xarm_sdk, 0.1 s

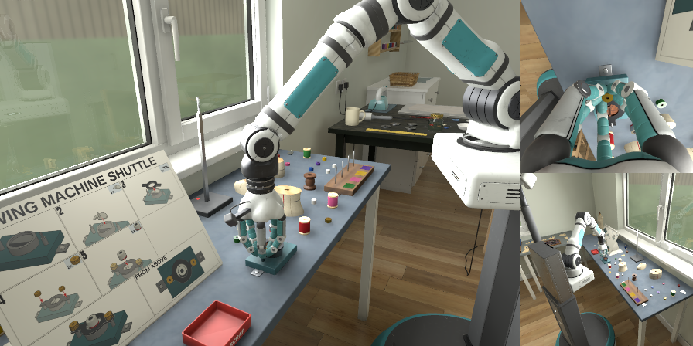R 584 259 51, 0 0 -100, 17 -99 0, 14, tips 0 -12 146, 12 -3 147, 11 11 147, -16 8 146, -12 -4 147. Base. Camera 432 965 506, 20 -92 -35, -98 -20 -3
arm.set_servo_cartesian([584.2, 259.1, 50.7, 179.9, -0.2, 9.8])
arm.set_gripper_position(76)
arm.move_thumb(0.0, -11.6, 146.1)
arm.move_index(12.2, -3.1, 147.1)
arm.move_middle(11.4, 11.4, 147.1)
arm.move_ring(-15.6, 8.1, 146.1)
arm.move_little(-12.2, -4.5, 146.6)
base.move(0.0, 0.0, 0.0)

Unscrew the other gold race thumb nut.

arm.set_servo_cartesian([584.2, 258.1, 50.5, 179.9, -0.1, 36.3])
arm.set_gripper_position(3)
arm.move_thumb(0.0, 0.5, 139.7)
arm.move_index(-6.3, 0.7, 135.4)
arm.move_middle(-1.0, -3.9, 135.4)
arm.move_ring(5.4, 2.1, 137.1)
arm.move_little(5.0, 2.3, 135.8)
